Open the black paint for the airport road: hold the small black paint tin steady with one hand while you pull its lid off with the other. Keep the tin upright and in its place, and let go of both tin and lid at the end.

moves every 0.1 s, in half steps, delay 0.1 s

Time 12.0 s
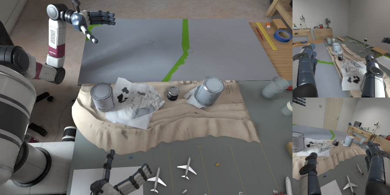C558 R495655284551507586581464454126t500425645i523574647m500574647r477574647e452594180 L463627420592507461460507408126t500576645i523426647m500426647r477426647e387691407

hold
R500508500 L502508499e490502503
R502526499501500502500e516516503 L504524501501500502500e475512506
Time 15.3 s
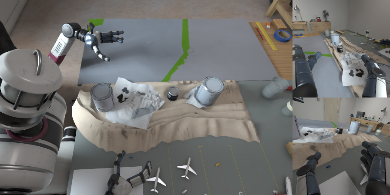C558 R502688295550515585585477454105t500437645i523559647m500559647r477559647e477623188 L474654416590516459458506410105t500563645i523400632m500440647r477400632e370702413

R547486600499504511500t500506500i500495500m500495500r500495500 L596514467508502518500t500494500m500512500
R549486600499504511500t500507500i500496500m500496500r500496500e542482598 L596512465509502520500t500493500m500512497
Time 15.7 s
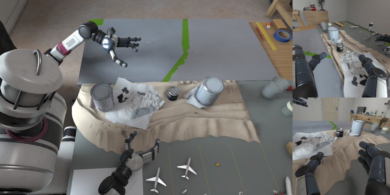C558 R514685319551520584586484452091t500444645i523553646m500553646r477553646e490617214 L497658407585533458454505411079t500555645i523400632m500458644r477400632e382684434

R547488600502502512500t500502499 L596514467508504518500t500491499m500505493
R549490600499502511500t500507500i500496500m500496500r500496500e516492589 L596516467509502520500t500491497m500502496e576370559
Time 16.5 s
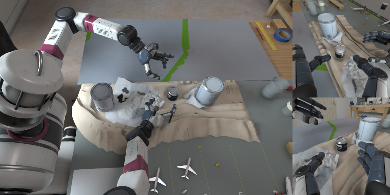C558 R534684360549528582586498449088t500446645i523552647m500552647r477552647e495619250 L534669393569559459448500414057t500540640i523401632m500465636r477401632e420636447

R524512543499502504500 L536526480505500509500t500500497i500497497m500498500r500497497
R514508523499502503500 L520514489t500500497i500496496r500496496
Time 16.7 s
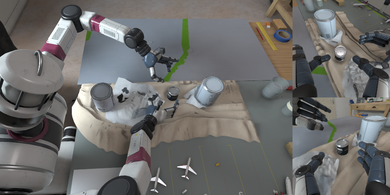C558 R536685364549529582586499449088t500446645i523552647m500552647r477552647e495620253 L537672391567562459448500415052t500538638i523401633m500467636r477401633e423634446

R506504506 L508506498501500502500i500496496m500496501r500496496
hold
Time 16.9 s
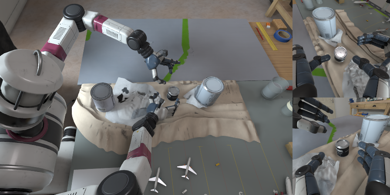C558 R537686366549530582586500448088t500446645i523552647m500552647r477552647e495621256 L539673390566563460448500414055t500538636i523401633m500465636r477401633e427633445

hold
R512518511t500504500i500497500m500497500r500497500 L507508496
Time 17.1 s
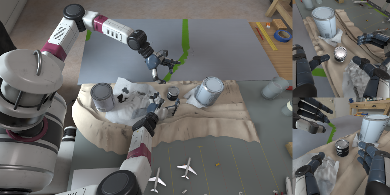C558 R538686366550529582585500448088t500446645i523552647m500552647r477552647e495621256 L539673390566563460448500415056t500538635i523402633m500464637r477402633e427633445

R523536526t500505500i500495500m500495500r500495500 L516516491
R529546539i500495500m500495500r500495500 L522524489i500496496r500496496
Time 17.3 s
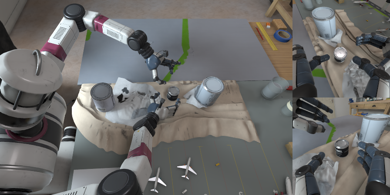C558 R539688367550530582585500448086t500447645i523551647m500551647r477551647e495622257 L540674390566563460448500415056t500538635i523402633m500463637r477402633e428632445

R533542544t500503500i500495500m500495500r500495500 L522522489
R531534545502500499500t500502500 L519520487
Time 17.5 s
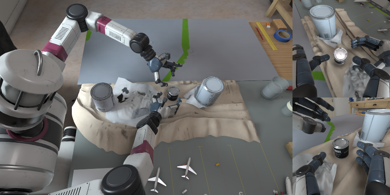C558 R542693372549530582586500448080t500450645i523548647m500548647r477548647e496628261 L542677388566563460448500415057t500538635i523402633m500463637r477402633e431632444

R528528541t500502500i500495500m500495500r500495500 L519524487
R521520533t500503500i500495500m500495500r500495500e495544525 L520526489i500496496r500496496
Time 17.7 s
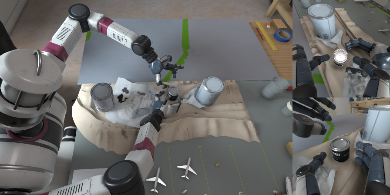C558 R546697377549529582586500448077t500451645i523546646m500546646r477546646e495635265 L544679387566563460448500415057t500538635i523402633m500463637r477402633e433631443

R514512525t500504500i500495500m500495500r500495500 L518524490
R509506514t500504500i500495500m500495500r500495500 L516524491
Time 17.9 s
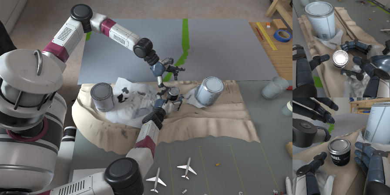C558 R548699380549529582586500448073t500452645i523543646m500543646r477543646e495640268 L547682386566563460448500415057t500538635i523402633m500463637r477402633e436631442

Rt500504500i500495500m500495500r500495500 L512522492r500494494
Rt500504500i500495500m500495500r500495500 L509522495i500496496
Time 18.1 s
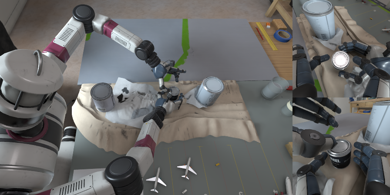C558 R549699381550529582586500448068t500454645i523540646m500540646r477540646e494642270 L548684385566563460448500415057t500538635i523402633m500463637r477402633e438631441

Rt500505500i500495500m500495500r500495500 L507518496
Rt500505500i500495500m500495500r500495500 L505516496r500496496
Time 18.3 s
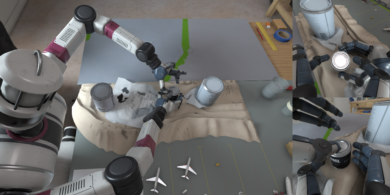C558 R549699381550529582586500448063t500456645i523537647m500537647r477537646e494642270 L549686384566563460448500415057t500538635i523402633m500463637r477401632e440631441

Rt500505500i500495500m500495500r500495500 L504512499
Rt500505500i500495500m500495500r500495500 L503508501i500496496
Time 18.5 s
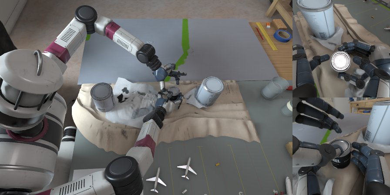C558 R549699381550529582586500448058t500459645i523534647m500534647r477535647e494642270 L550688384566563460448500415057t500538635i523402634m500463637r477401632e441631440

Rt500499500i500495500m500495500r500495500
Rt500499500i500501500m500499500r500495500
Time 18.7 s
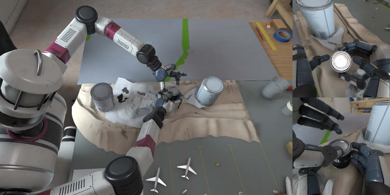C558 R549699381550529582586500448055t500459645i523533647m500533647r477532647e494642270 L550689384566563460448500415057t500538635i523403634m500463637r477402633e441632440

Rt500505500i500498500m500498500r500498500 Lr500496496
Rt500516498i500493499m500494499r500494499
Rt500525495i500488498m500489498r500490498 L500508500i500496497
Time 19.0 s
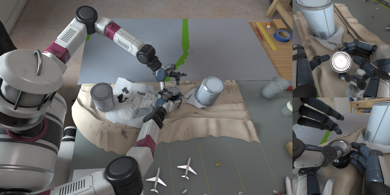C558 R549699381550529582586500448055t500459645i523532647m500532647r477531647e494642270 L550689384566563460448500415057t500538635i523403634m500463637r477402633e441632440

Rt500528493i500486497m500486497r500487497 L500516500e499512503
Rr500486497 L500516500r500496496e501516502
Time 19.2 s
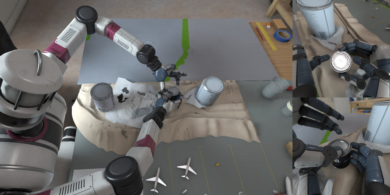C558 R549699381550529582586500448053t500461645i523532647m500531647r477531647e494642270 L550689384566563460448500415057t500538635i523403634m500463637r477402633e441632440

Rt500527493i500485497m500486497 L500512500i500496496e499512503
hold
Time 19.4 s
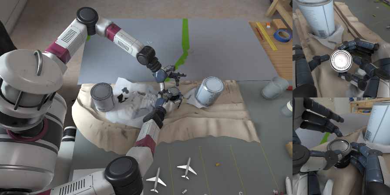C558 R549699381550529582586500448052t500462645i523532647m500531647r477530647e494642270 L550691384566563460448500415057t500538635i523401632m500463637r477402633e442634440

Li500496497
Li500497498r500496496
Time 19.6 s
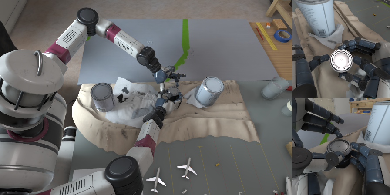C558 R549699381550529582586500448052t500462645i523532647m500531647r477530647e495641270 L550692384566563460448500415057t500538635i523401632m500463637r477402633e442634440

Lt500496495i500497497m500505494r500495496
Lt500495494
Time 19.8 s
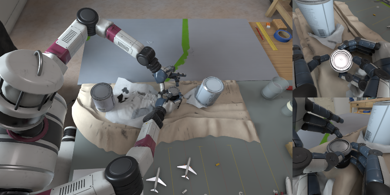C558 R549699381550529582586500448052t500462645i523532647m500531647r477530647e495641270 L550692384566563460448500415057t500538635i523398630m500463637r477402633e442634440

Lm500504495
Lm500504498
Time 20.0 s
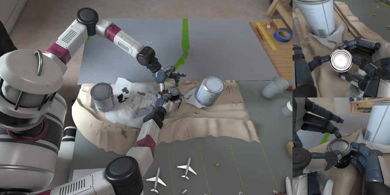C558 R549699381550529582586500448052t500462645i523532647m500531647r477530647e495641270 L550692384566563460448500415049t500535632i523400631m500468632r477400632e442634440

Lt500499499m500504500
Lt500499500m500503500
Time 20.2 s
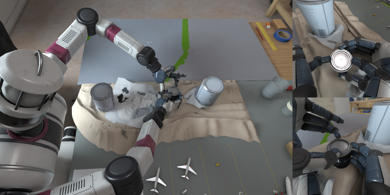C558 R549699381550529582586500448052t500462645i523532647m500531647r477530647e495641270 L550692384566563460448500415046t500533629i523401632m500469631r477399630e442634440

Lt500498501m500501500
Lt500500503m500503499r500500499
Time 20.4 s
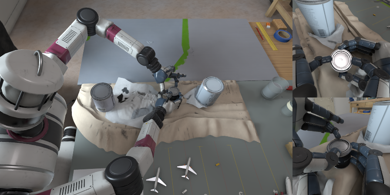C558 R549699381550529582586500448052t500462645i523532647m500531647r477530647e495641270 L550692384566563460448500415045t500533629i523401632m500470631r477398630e442634440

Lt500499502i500501500m500505498r500502502
Lt500499501i500502502r500504504
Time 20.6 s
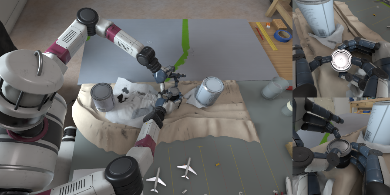C558 R549699381550529582586500448052t500462645i523532647m500531647r477530647e495642270 L550692384566563460448500415045t500533630i523401632m500470631r477400631e442634440

L500502500t500498499i500503502r500504503
L500506500i500502501r500504503
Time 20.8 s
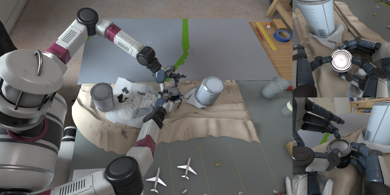C558 R549699381550529582586500448052t500462645i523532647m500531647r477530647e495641270 L550692384566563460448500415045t500533631i523404635m500471631r477402633e442634440

Li500501501r500504503
Lm500505499r500505503
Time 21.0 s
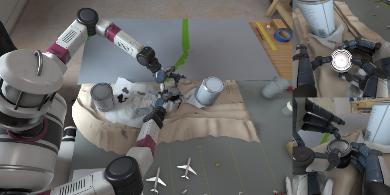C558 R549699381550529582586500448052t500462645i523532647m500531647r477530647e495642270 L550692384566563460448500415045t500533630i523408638m500471631r477405636e442634440

Li500498498r500504503
Lr500504502
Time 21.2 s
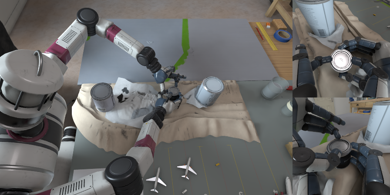C558 R549699381550529582586500448052t500462645i523532647m500531647r477530647e495642270 L550692384566563460448500415045t500533630i523407637m500471631r477408638e442634440

Lr500504502
Lt500494498i500503502m500510497r500502501
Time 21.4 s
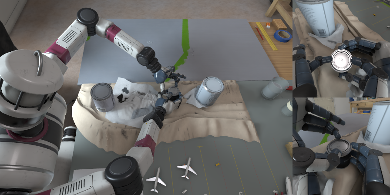C558 R549699381550529582586500448052t500462645i523532647m500531647r477530647e495642270 L550692384566563460448500415044t500533630i523407637m500471631r477410639e442634440

Lt500488496i500505503m500518493r500502501
Lt500484494i500507504m500524489r500504503
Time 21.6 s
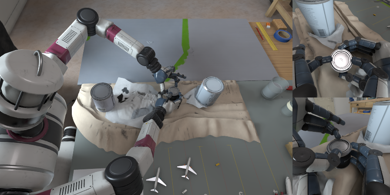C558 R549699381550529582586500448052t500462645i523532647m500531647r477530647e495642270 L550692384566563460448500415044t500533630i523408638m500471631r477412639e442634440

Li500507504r500507504
L500502500t500484493i500507504r500507504
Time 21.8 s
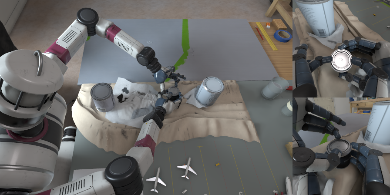C558 R549699381550529582586500448052t500462645i523532647m500531647r477530647e495642270 L550692384566563460448500415044t500533630i523413640m500472631r477414641e442634440

L500498500i500507504
L500492500i500506503r500504502
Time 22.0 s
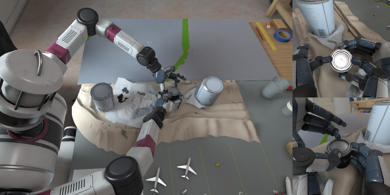C558 R549699381550529582586500448052t500462645i523532647m500531647r477530647e495642270 L550692384566563460448500415044t500533630i523416642m500471631r477418643e442634440

L500484500
L500478500i500503501m500525487r500503501
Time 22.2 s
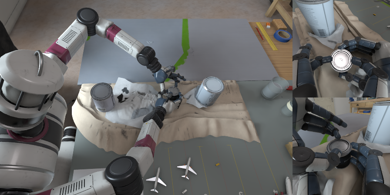C558 R549699381550529582586500448052t500462645i523532647m500531647r477530647e495641270 L550692384566563460448500415044t500533631i523420644m500472631r477420644e442634440

L499474498
L498478501
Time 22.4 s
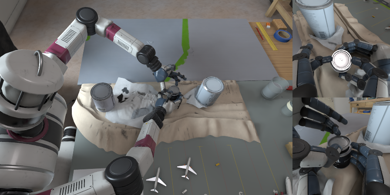C558 R549699381550529582586500448052t500462645i523532647m500531647r477530647e495641270 L550689384566563460448500415044t500533631i523422645m500472631r477422645e441634440

L500472500
L500476500
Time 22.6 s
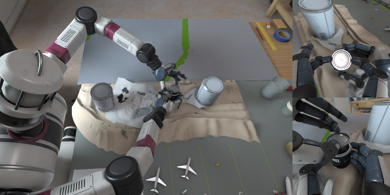C558 R549699381550529582586500448052t500462645i523532647m500531647r477530647e495642270 L550686384566563460448500415044t500533631i523422645m500472631r477422645e441633441

L500488500
hold
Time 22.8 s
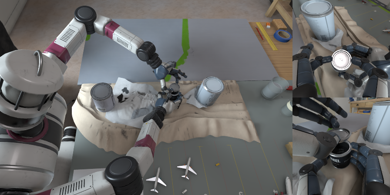C558 R549699381550529582586500448052t500462645i523532647m500531647r477530647e495641270 L550684384566563460448500415044t500533631i523422645m500471631r477422645e440632441

hold
Rt500526493i500486497 L476500504501502497500t500486494m500523489
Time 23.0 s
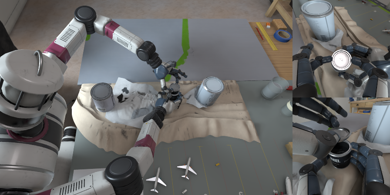C558 R549699381550529582586500448052t500462645i523532647m500531647r477530647e495642270 L550684384566563460448500415044t500533631i523422645m500471631r477422645e440632441

Rt500517497i500494499m500494499r500495499 L449498510503506497500t500488495m500519492
Rt500499500i500509500m500509500r500510500 L423496515505508496500t500490496m500516493
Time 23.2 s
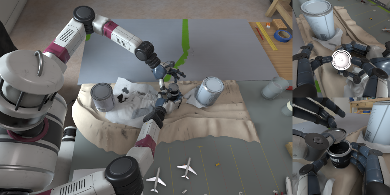C558 R549699381550529582586500448052t500462645i523532647m500531647r477530647e495641270 L546684385567563459447501415044t500533631i523422645m500471631r477422645e438633441

Rt500486500i500518500m500518500r500518500 L409498517507510496500t500492496m500514494
Rt500483500i500520500m500520500r500520500 L401500518507512496500t500493497m500513495
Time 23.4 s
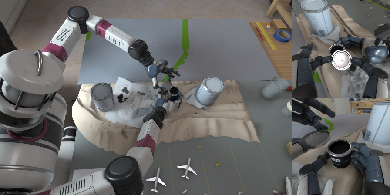C558 R549699381550529582586500448056t500461645i523536647m500535647r477535647e495642270 L538683386566562459445504417044t500533631i523422645m500471631r477422645e431635444

Rr500516500 L399504518505512496500m500512495
Rt500493500i500506500m500506500r500511499 L400510516505512496500t500494497m500511496
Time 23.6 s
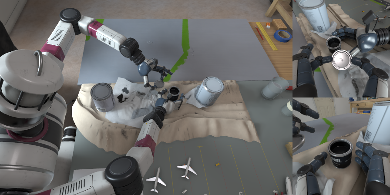C558 R549699381550529582586500448084t500449645i523551647m500551647r477550647e495642270 L524683389566562457441508420044t500534630i523422645m500472631r477422645e414642448

Rr500507499 L402514517505512496500m500510496
Rr500505499 L402522517505512496500
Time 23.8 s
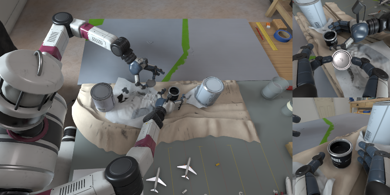C558 R549699381550529582586500448088t500447645i523553647m500552647r477554647e495642270 L516684390566562457439510422044t500534630i523422645m500472631r477422645e408645448

R499498496 L406530516507512496500t500494498m500509496e394548484
R491492484r500501500 L418540514507512496500t500495498e411536478
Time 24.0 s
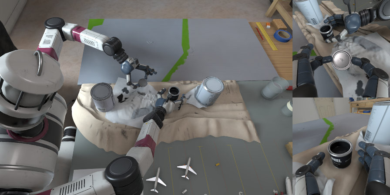C558 R549699381550529582586500448087t500447645i523553647m500552647r477556646e495642270 L506687392565561455436513424044t500534630i523422645m500472631r477422645e397652447

R481484466r500498500 L434548511506512498500e426534478
R471472450r500496501 L458552507504508499500e453524484
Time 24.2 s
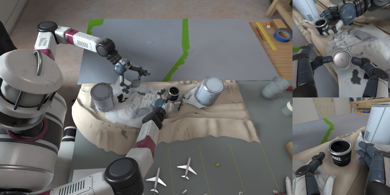C558 R547698379550529582585500448087t500447645i523553647m500552647r477557646e495640269 L498691393564561454433516428044t500534630i523422645m500472631r477422645e387656445

R464458442 L478548505502506499500m500508497
R465454444 L492540502
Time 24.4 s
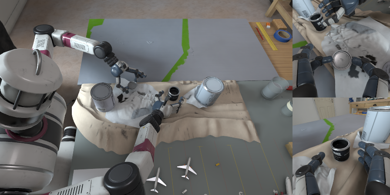C558 R544694373550529582585500448088t500447645i523553647m500552647r477554647e496635264 L494696394564561453431518429045t500534630i523422645m500472631r477422645e381659443

R473454454r500498500 L498528501
R479460467 L500518500
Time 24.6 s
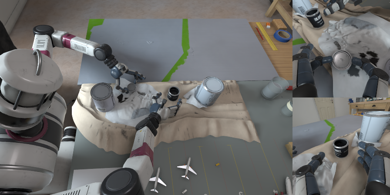C558 R540689367550529582585500448088t500446645i523553647m500552647r477553647e496627259 L494700394563561453431518430045t500534630i523422645m500472631r477422645e380659442

R486470477 L500512500
R494484487e499486484
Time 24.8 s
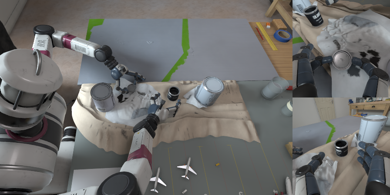C558 R538685364550529582585500448088t500446645i523553647m500552647r477552647e495621255 L493702394563562453431517430045t500534630i523422645m500472631r477422645e380659442

Re501498491
hold
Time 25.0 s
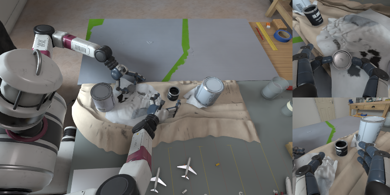C558 R538684363550529582585500448088t500446645i523553647m500552647r477552647e495619254 L493702394563562453431517430045t500534630i523422645m500472631r477422645e380659443

hold
hold
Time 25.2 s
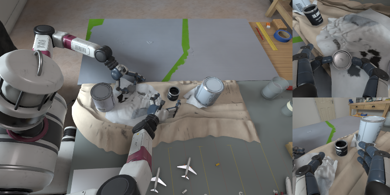C558 R538684363550529582585500448088t500446645i523553647m500552647r477552647e495620253 L493702394563562453431517430045t500534630i523422645m500472631r477422645e380659442

hold
Lt500497499m500504498
Lt500499500m500501500
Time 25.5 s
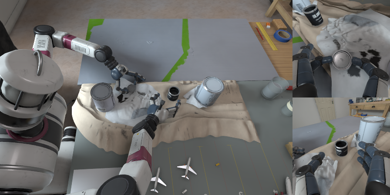C558 R538684363550529582586500448088t500446645i523553647m500552647r477552647e495620253 L493702394563562453431517430045t500534630i523422645m500472631r477422645e380659442

Lt500501501m500498500
Lt500503504m500497500
